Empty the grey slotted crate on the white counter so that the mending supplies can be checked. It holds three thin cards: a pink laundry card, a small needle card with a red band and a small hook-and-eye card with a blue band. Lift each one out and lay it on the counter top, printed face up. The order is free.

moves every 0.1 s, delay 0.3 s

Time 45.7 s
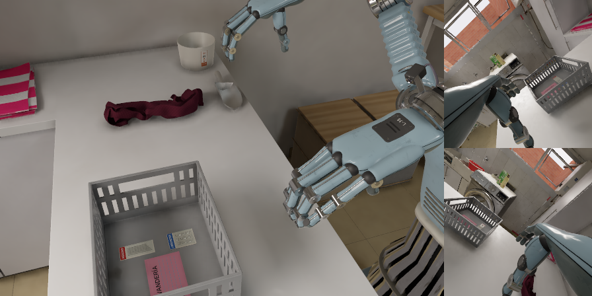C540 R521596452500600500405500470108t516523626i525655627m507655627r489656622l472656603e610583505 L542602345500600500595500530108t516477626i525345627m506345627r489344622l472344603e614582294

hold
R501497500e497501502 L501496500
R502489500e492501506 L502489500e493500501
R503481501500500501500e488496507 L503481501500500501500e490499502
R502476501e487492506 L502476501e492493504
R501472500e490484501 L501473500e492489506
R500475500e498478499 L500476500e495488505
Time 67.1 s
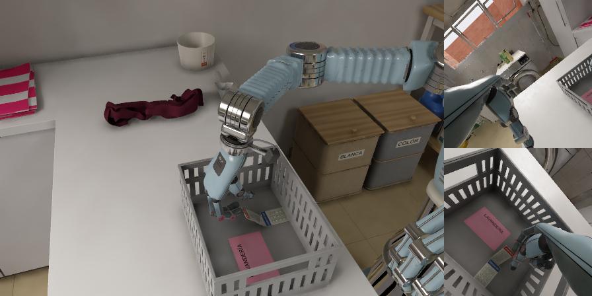C540 R512659394563571531434570475025t516568626i525610628m507610627r491563572l479560563e550605452 L563587309500600500595500530108t516477626i525345627m506345627r489344622l472344603e652577279

Ri500500499
hold
R500500501501501498500
R500500501502502495500
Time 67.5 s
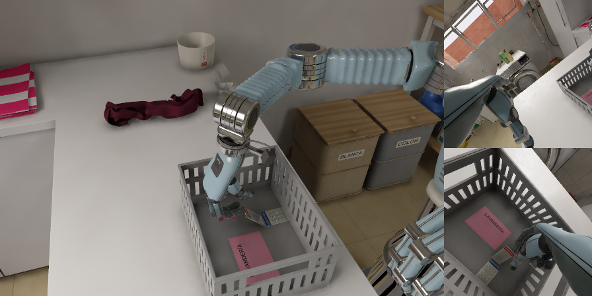C540 R512659393564570532434571476025t516568626i525609628m507610627r491563572l479560563e549605451 L563587309500600500595500530108t516477626i525345627m506345627r489344622l472344603e652577279

R500501500502502494500
R501501500502502494500
R502500501502502496500
R503501500
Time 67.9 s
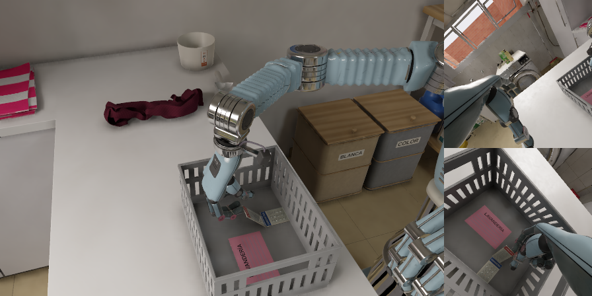C540 R512659394570564531439577479025t516568626i525609627m507610627r491563572l479560563e549605447 L563588309500600500595500530108t516477626i525345627m506345627r489344622l472344603e652577279

R503501501501501499500
R502501502
R503502501500501501500
R504503501499501503500
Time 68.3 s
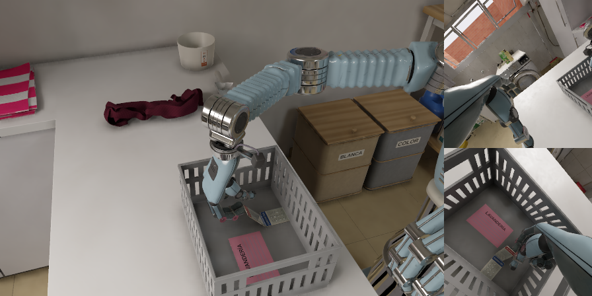C540 R513659394573561531441579482025t516568626i525609627m507610627r491563572l479560563e549605445 L563587310500600500595500530108t516477626i525345627m506345627r489344622l472344603e652577279

R504503502498501503500
R503503502498501503500
R500504500497502504500
R499505498495502506500
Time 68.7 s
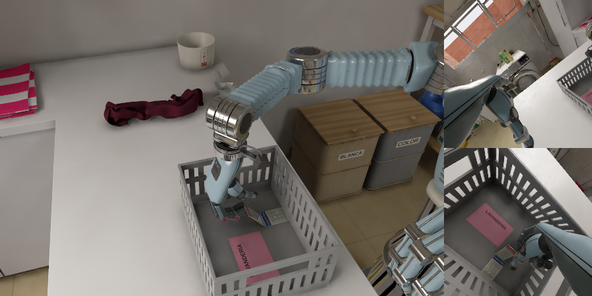C540 R514660394571564529439577482025t516568626i525609627m507610627r491563572l479560563e549606449 L563587310500600500595500530108t516477626i525345627m506345627r489344622l472344603e652577279

R498505498494502507500
R499504498495502506500
R499503499497501503500
R500501500
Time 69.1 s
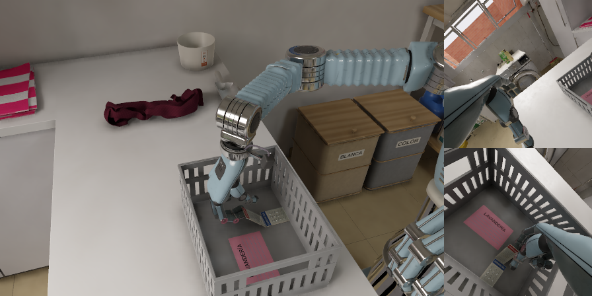C540 R514663393566572523432570478025t516568626i525609627m507610627r491563572l479560563e550608455 L563587310500600500595500530108t516477626i525345627m506345627r489344622l472344603e652577279

hold
hold
Rt500502502i500495501m500495500
Rt500505500i500495500
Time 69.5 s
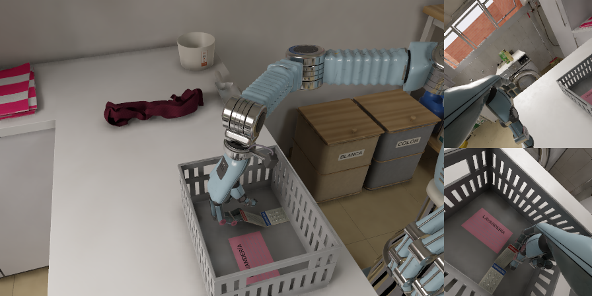C540 R513664393564574521430567477025t516568626i525609627m507610627r491563572l479560563e551609457 L563587310500600500595500530108t516477626i525345627m506345627r489344622l472344603e652577279

Rt500505499i500495500m500495500
Ri500495500m500495500
Ri500495500m500495500
Ri500495500m500495500
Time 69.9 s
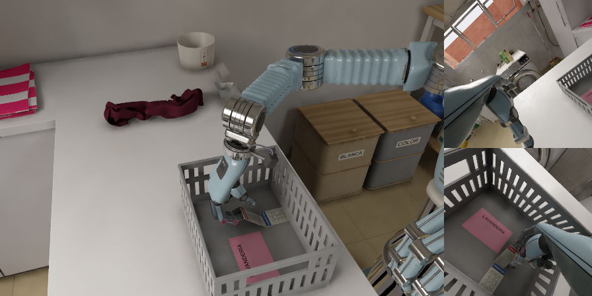C540 R513664393564574521430567477014t516573627i525604627m507604627r491563572l479560563e551609457 L563587310500600500595500530108t516477626i525345627m506345627r489344622l472344603e652577279

Rt499505500i500495500m500495500
Rt500505500i500495500m500495500
Rt500504500i500495500m500495500
Rt500499500
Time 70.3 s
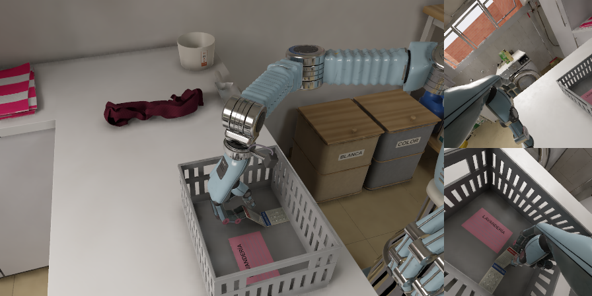C540 R513664393564574521430567477006t516576626i525598627m507598627r491563572l479560563e551609457 L563587310500600500595500530108t516477626i525345627m506345627r489344622l472344603e652577279

Rt500502500i500501500m500500499
Rt500505498i500500499m500500499r500500498l501500499
Rt500506498i500499499m500499499r500499496l501500496
hold
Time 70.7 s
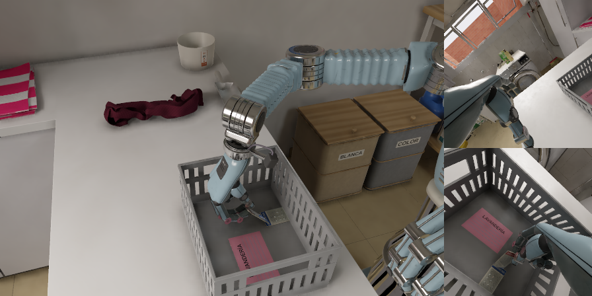C540 R513664393564574521430567477000t516578627i525594628m507594627r491563572l479560563e551609457 L563587310500600500595500530108t516477626i525345627m506345627r489344622l472344603e652577279

Rr500500496l501500496
Rt501504499i499497499m500498499r500500496l501500497
Rr500500496l501500497
Rr499500496l500500497
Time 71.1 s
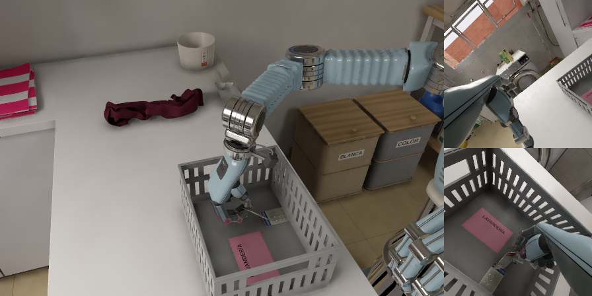C540 R513664393564574521430567477000t516582625i526595627m507594627r491562568l480561558e551609457 L563587310500600500595500530108t516477626i525345627m506345627r489344622l472344603e652577279

Rt501504498i499496499r499500496l500500497
Rm500497499r499500496l500500497
R500497500t501504498l500501497
R497486499r500501498e499490498
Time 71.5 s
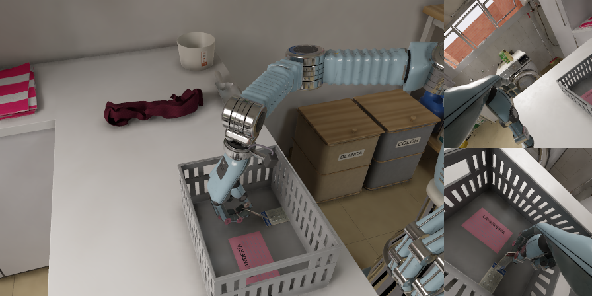C540 R513664393564574521430567477000t516583625i526595627m507593626r491561562l479561554e551609457 L563587310500600500595500530108t516477626i525345627m506345627r489344622l472344603e652577279

R493473498m499498500r500502498l500501498e498483494
R493464498t501505499
R495460498i499496499
R495456498r499502499
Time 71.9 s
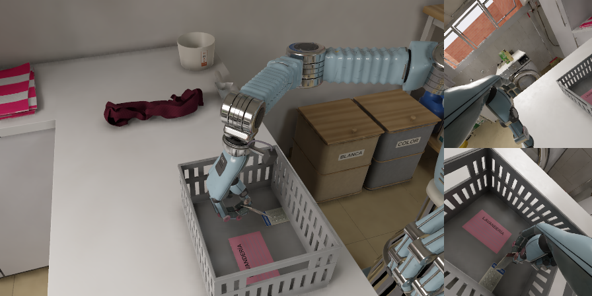C540 R512658393564574520430567477000t516582625i526594627m507593626r491562560l478562551e550605456 L563587310500600500595500530108t516477626i525345627m506345627r489344622l472344603e652577279

R497452499500500500500t501503499i499498500m500499500
R498453502t501502499m501500500
R499457506l501500500
R502467517t501503499i499497499m500499500e504479509
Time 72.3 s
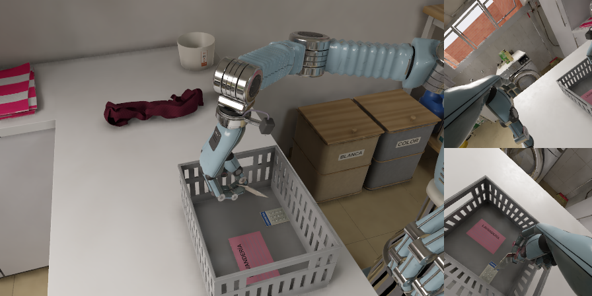C540 R510638392564574520430567477000t516583625i526594627m506592627r490564558l478562551e550596451 L563587309500600500595500530108t516477626i525345627m506345627r489344622l472344603e652577279

R505478529501500499500t501504499i499496499e506480522
R508489540501500498500t501505498m499498499r500501499e508490533
R509496546500500498500t501506498i499496498e511498541
R510500549500501498500t501506498i499495498m500497499
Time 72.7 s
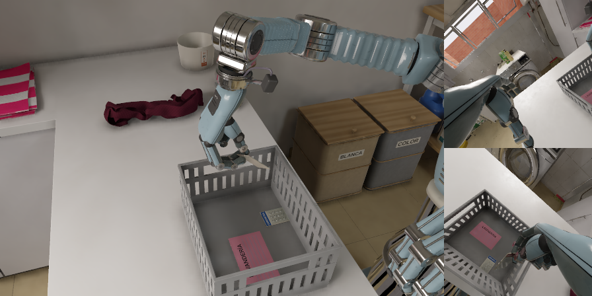C540 R510623399564574521430568478000t516582626i525594627m507593627r490564558l478562551e551586455 L563588309500600500595499530108t516477626i525345627m506345627r489344622l472344603e652577279

R510501549501501498500
R510506545501500497500t501507497i499494498m500496499
R509512540t501508497i499493498
R506523531m500496499
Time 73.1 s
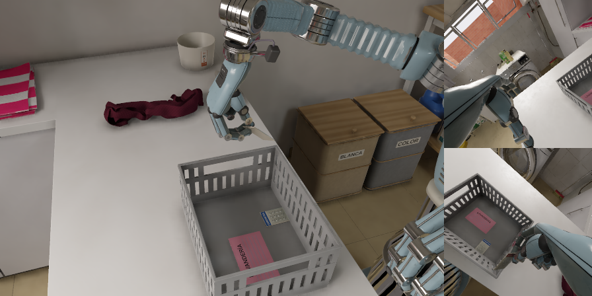C540 R515623420566572520431569479000t516583625i525594627m507592626r490565557l478562551e557586474 L563587310500600500595500530108t516477626i525345627m506345627r489344622l472344603e652577279

R504534522t501506498i499494499
R503543515501500499500i498495499m500497499
R503547510t501505499i498496499
R502546508t501506498i498495498e507512511
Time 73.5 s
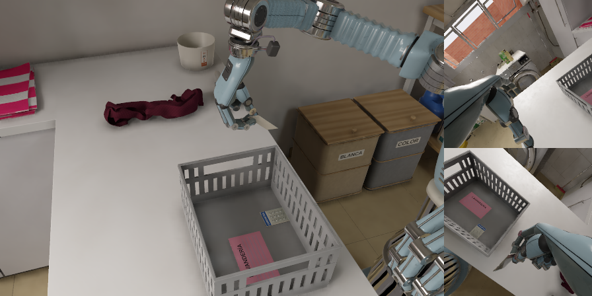C540 R518633435567571521432571479000t516583625i526593627m507592627r490565557l478562551e563590486 L563587310500600500595500530108t516477626i525345627m506345627r489344622l472344603e652577279

R502543508t502507497m499497499e506515510
R502537506t502508497i499494498
R501531504t501507498
R500522501t501506498i499495498
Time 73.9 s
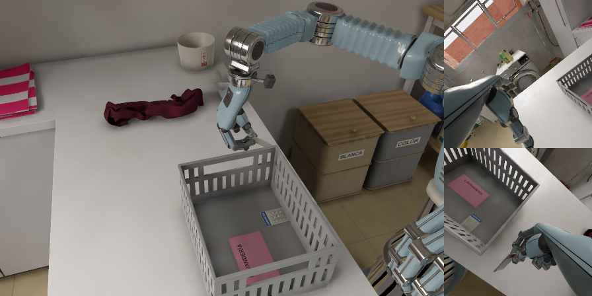C540 R519653439568570521433571479000t516583625i526593627m507591627r490565557l478562551e565597491 L563587310500600500595500530108t516477626i525345627m506345627r489344622l472344603e652577279

R501517500t501505498m500498499
R501510500t501503499i498497499m500499500
R500503500
Rr500500501
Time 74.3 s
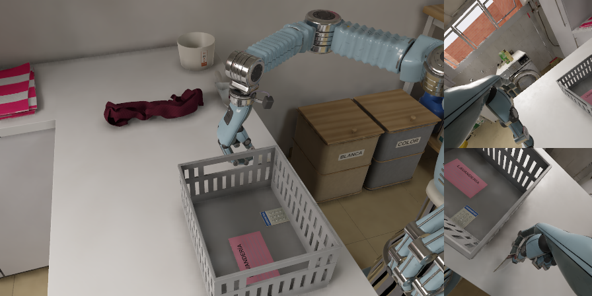C540 R519664440568570521433571479000t516583625i526593627m506591627r490565557l478562551e566602492 L563587310500600500595500530108t516477626i525345627m506345627r489344622l472344603e652578279

Rl501500501
Rt501503499i500497499
Rt500501500i500499500m500499500r500500499l500500499
Rt500499500i500501500m500501500l500500499
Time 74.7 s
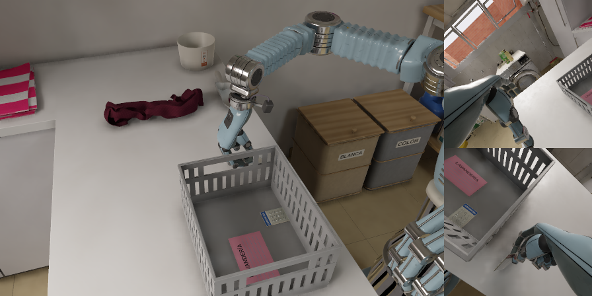C540 R519665440568570521433571479000t516582626i525593627m506591627r490565558l478562551e566602492 L563587310500600500595500530108t516477626i525345627m506345627r489344622l472344603e652578279

Rt500497500i500503500m500504500
Rt500497500i500505500m500506500
Rt500490502i499514499m500516500r500501504l501499505
Rt501489500i500514499m500514500r500499505l501499504
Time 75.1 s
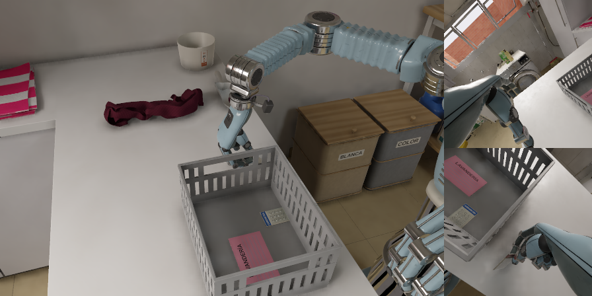C540 R519665440568570521433571479000t516579626i526596628m506594627r491565557l478562551e566602492 L563587310500600500595500530108t516477626i525345627m506345627r489344622l472344603e652578279

Rt501492500i500509500r500498510l501499508
Rr499499506l501500504
Rr499501505l501501504
Ri500499500r500500503l501500502
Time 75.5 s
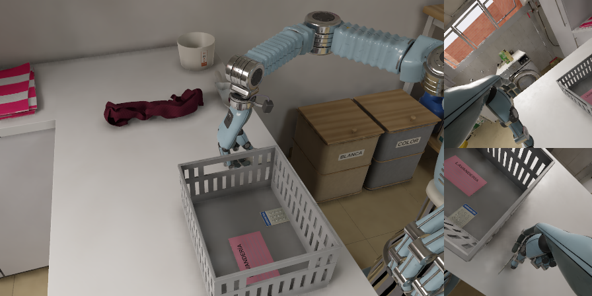C540 R519665440568570521433571479024t516569627i526610627m507609627r491563566l479561558e566602492 L563587310500600500595500530108t516477626i525345627m506345627r489344622l472344603e652578279

Rt500501498r500500503l501500502
R500500500t500501499l501500502
R500501500499500501500r500500502
R499501500499500502500l501500501
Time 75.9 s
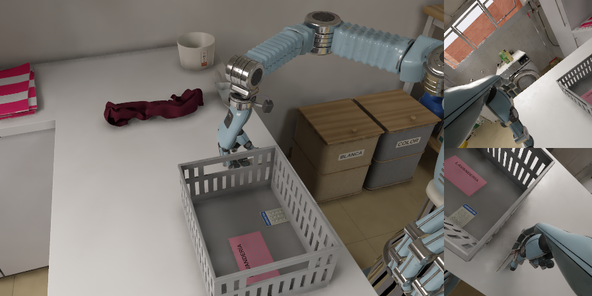C540 R519665440568570521433571479024t516568627i526609627m507609627r490563569l479561561e566602492 L563587310500600500595500530108t516477626i525345627m506345627r489344622l472344603e652578279

R499502500498500506500l501500501
R498505499497500510500
R498506500496500512500
R499506500496500512500
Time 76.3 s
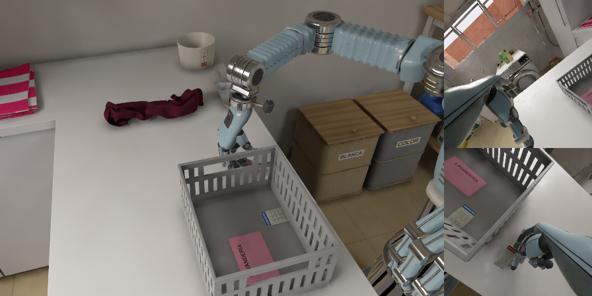C540 R518666439563575519428566477024t516569627i526609627m507609627r491563571l480561562e567602493 L563588309500600500595500530108t516477626i525345627m506345627r489344622l472344603e652578279

R500506500496500513500
R499507499496500513500
R495505498496500511500
R489502496497500508500
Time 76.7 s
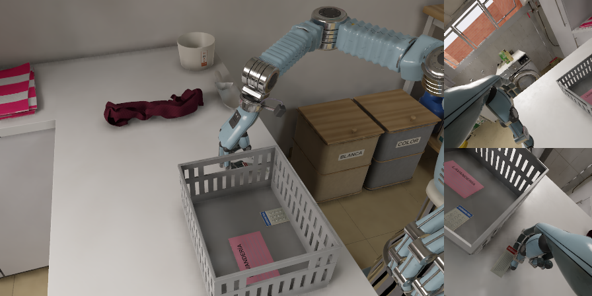C540 R517669439549586516418552474024t516569627i526609627m507609627r491563572l480561563e573601500 L563587310500600500595499530108t516477626i525345627m506345627r489344622l472344603e652578279

R485500495498500505500
R484496495499500503500
R488480497
R493464498
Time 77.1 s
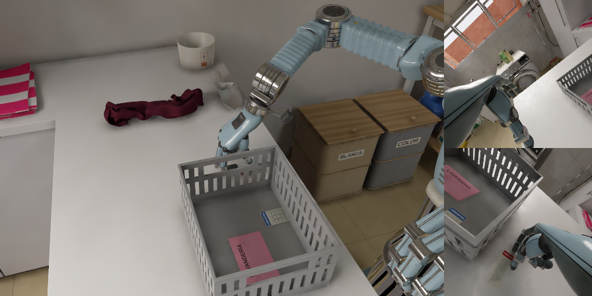C540 R512671437538592512412540472024t516569627i526609627m507609627r491563572l480561563e575602501 L563587310500600500595500530108t516477626i525345627m506345627r489344622l472344603e652578279

R496455499
R497453499
R499451499500500500500e499482497
R500451499e499481497
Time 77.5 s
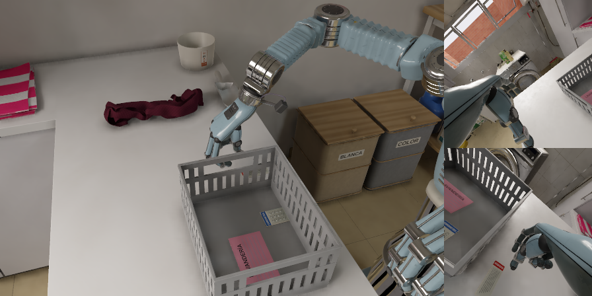C540 R507655436536592511412538472024t516569627i526609627m507609627r491563572l480561563e573599500 L563587310500600500595500530108t516477626i525345627m506345627r489344622l472344603e652578279

R501455494
R502464486
R503477474500499500500
R504488463500498500500
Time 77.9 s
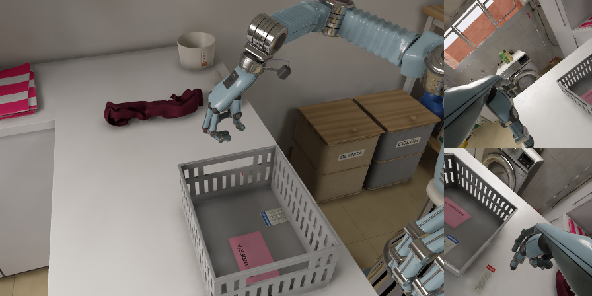C540 R507634434536593511412538472024t516569627i526609627m507609627r491563572l480561563e572592498 L563587310500600500595500530108t516477626i525345627m506345627r489344622l472344603e652577279

R504496455500498500500
R504500451500498500500
R505502450500498500500
R506502450500498500500e480501464
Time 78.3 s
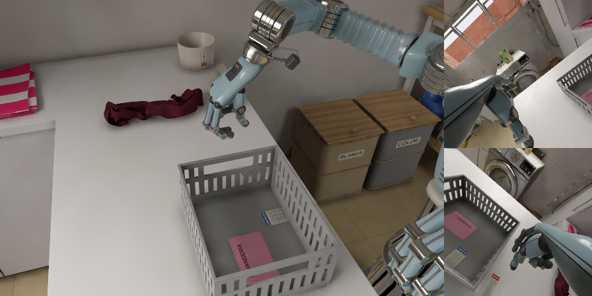C540 R509630417536593512412538470024t516569627i526609627m507609627r491563572l480561563e564592488 L563587310500600500595500530108t516477626i525345627m506345627r489344622l472344603e652577279

R506502450500498500500e483499464
R505502449499498500500
R505502450499498501500
R505502454500498501500
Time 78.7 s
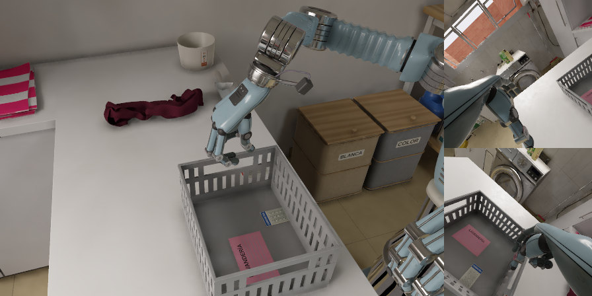C540 R511631394536592514414539468024t516569627i526609627m507609627r491563572l480561563e555592472 L563587310500600500595500530108t516477626i525345627m506345627r489344622l472344603e652577279

R504501472
R502500491
hold
hold
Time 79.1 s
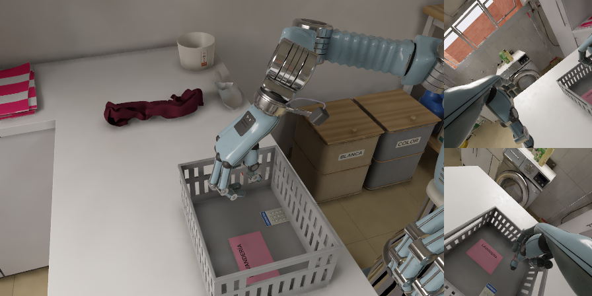C540 R513631378535592515414538466024t516569627i526609627m507609627r491563572l480561563e550593456 L563588309500600500595500530108t516477626i525345627m506345627r489344622l472344603e652577279

R500500500
hold
R498508493500499501500
R494521478501497503500
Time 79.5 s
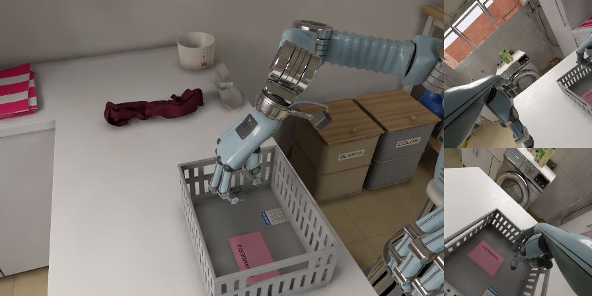C540 R513631379535593514414538466024t516569627i526609627m507609627r491563572l480561563e551593456 L563587309500600500595500530108t516477626i525345627m506345627r489344622l472344603e652577279

R492532472502496505500
R494537477501496506500
R497540487499496506500
R500542496497495507500e501522509
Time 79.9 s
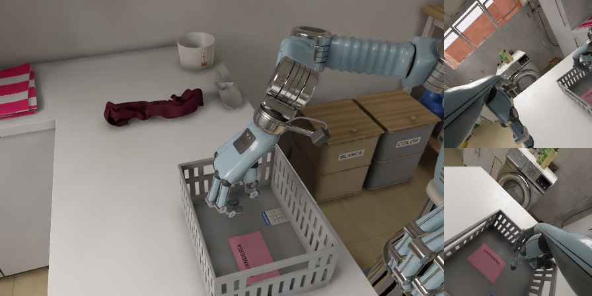C540 R510640371531594517414535463024t516569627i526609627m507609627r491563572l480561563e549597450 L563588309500600500595500530108t516477626i525345627m506345627r489344622l472344603e652577279

R501542500497495506500
R501538502497497505500
R500532501498498503500
R499527501
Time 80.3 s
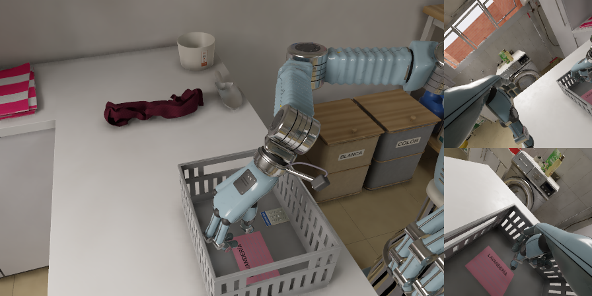C540 R509658367521596517414527456024t516569627i526609627m507609627r491563572l480561563e549607451 L563587310500600500595500530108t516477626i525345627m506345627r489344622l472344603e652577279

R499520500499500501500
R500513500
R505506502
R513503504
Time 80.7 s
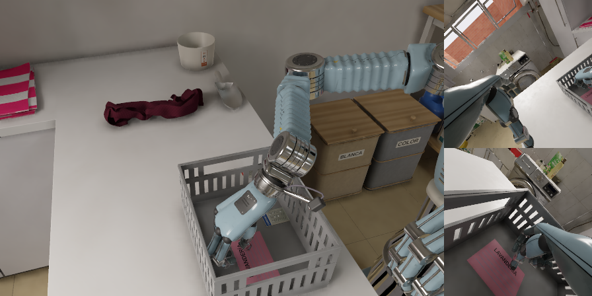C540 R509671367518597515414523454024t516569627i526609627m507609627r491563572l480561563e551614453 L563587310500600500595500530108t516477626i525345627m506345627r489344622l472344603e652577279

R517501505
R518500506e501497508
R518500506i500501500
R519500506
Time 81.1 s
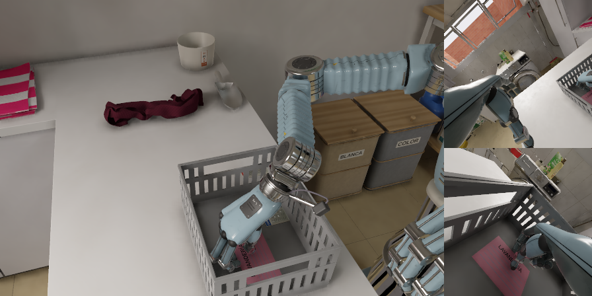C540 R513672369517597515414522454024t516569627i526609627m507609627r491563572l480561563e551616455 L563587310500600500595500530108t516477626i525345627m506345627r489344622l472344603e652577279

R518500506501500499500
R518500505501500498500
R517500505502500496500
R516500505504500494500
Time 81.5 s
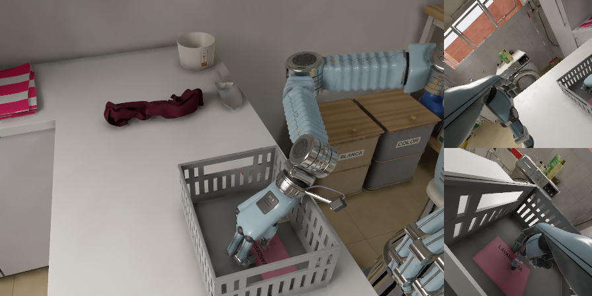C540 R521672371517597515414522454024t516569627i526610627m507609627r491563572l480561563e552615458 L563587310500600500595500530108t516477626i525345627m506345627r489344622l472344603e652577279

R513500503503500495500
R508500502502500497500i500500501
R505501502501500498500
R504501501
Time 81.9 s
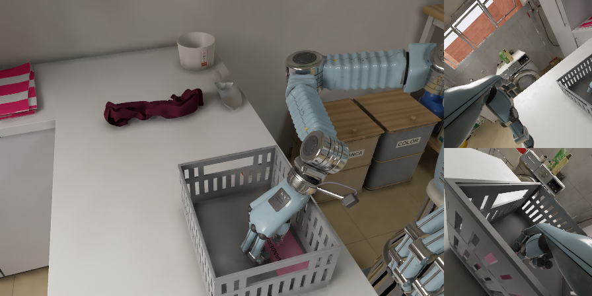C540 R529672373524595518416530455024t516569627i526609627m507609627r491563572l480561563e552615459 L563587309500600500595500530108t516477626i525345627m506345627r489344622l472344603e652577279

R504501501
hold
hold
hold
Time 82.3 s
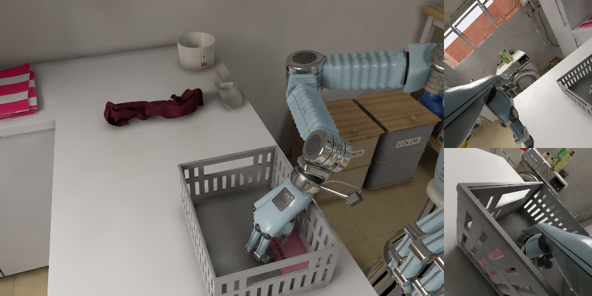C540 R530672374525595519416531456024t516569627i526609628m507609627r491563572l480561563e552615459 L563587310500600500595500530108t516477626i525345627m506345627r489344622l472344603e652577279

R501501501
R501499501
R501496501
R502491501i500499500
R503488501
R503488501i500499499
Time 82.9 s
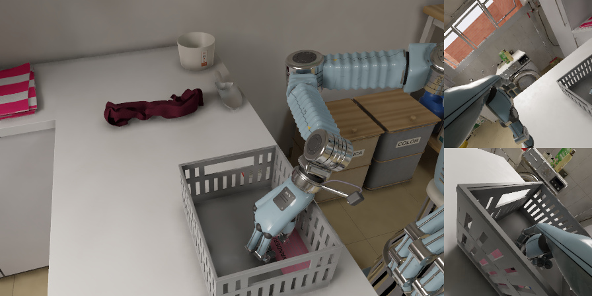C540 R531671374525595519416531456024t516569627i526610628m507609627r491563572l480561563e552614459 L563588310500600500595500530108t516477626i525345627m506345627r489344622l472344603e652577279

R504488501
R505489501
R505490501
R505491502i500499500
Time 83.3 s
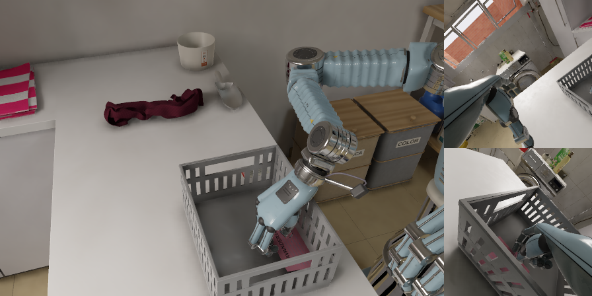C540 R532666374525595519416531456024t516569627i526610627m507609627r491563572l480561563e551612459 L563587310500600500595500530108t516477626i525345627m506345627r489344622l472344603e652577279

R505493502
R503496501501500499500
R502497500e499494498
R502497500501500498500
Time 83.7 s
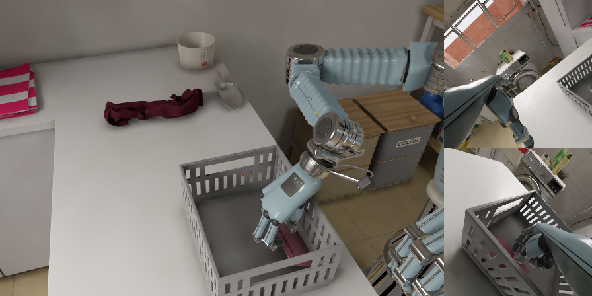C540 R534662375525595519416531456024t516569627i526609627m507609627r491563572l480561563e551610460 L563587310500600500595500530108t516477626i525345627m506345627r489344622l472344603e652577279

R502497501501501497500
R501498500502502497500
R501498500502502496500
R501498500502502496500
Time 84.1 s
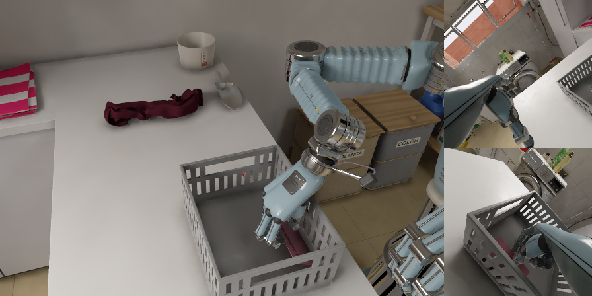C540 R535661375528594520417534457024t516569627i526609627m507609627r491563572l480561563e551608459 L563587310500600500595500530108t516477626i525345627m506345627r489344622l472344603e652577279

R501498500503502494500
R500498500504503492500
R500497499504503492500
R500497499504503493500
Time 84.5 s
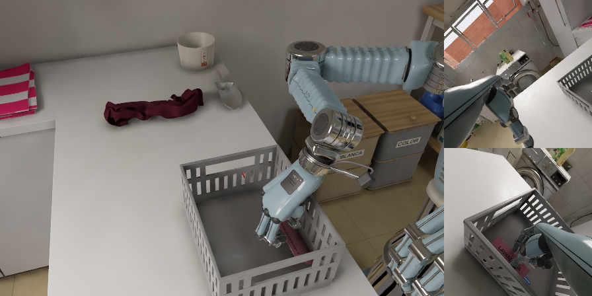C540 R535660375536591523418542461024t516569627i526609627m507609627r491563572l480561563e550607456 L563587310500600500595500530108t516477626i525345627m506345627r489344622l472344603e652577279

R500498500504503492500
R500498500503502492500i500501500
R500498500503502492500
R499499500504503492500
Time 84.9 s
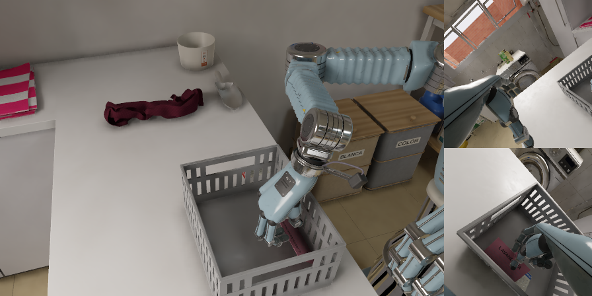C540 R536658375549583526423556469024t516569627i526609627m507609627r491563572l480561563e550606451 L563587309500600500595500530108t516477626i525345627m506345627r489344622l472344603e652577279

R499499500504503492500
R500499500503503492500
R500499500503502492500
R499499500503502493500
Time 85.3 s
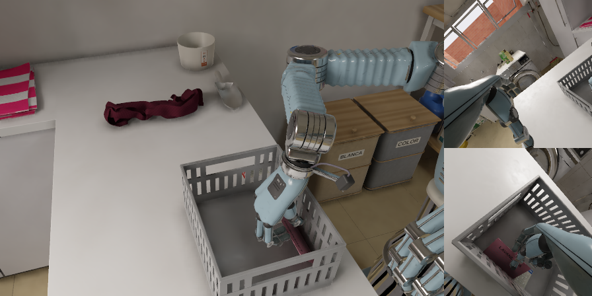C540 R536658375559575528429566475024t516569627i526609627m507609627r491563572l480561563e549605447 L563587309500600500595500530108t516477626i525345627m506345627r489344622l472344603e652577279

R499500500503503493500
R500501500503503493500
R501500501503503493500
R501500501502502493500
